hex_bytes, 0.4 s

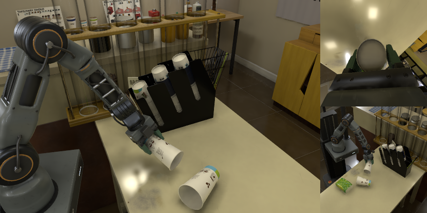R -47 620 717, 50 87 -1, 66 -37 66, 60. Base. Camera 1567, -2 54 84, 100 3 0

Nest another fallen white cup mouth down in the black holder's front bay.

8DD8805DA613AF590A63D800800800
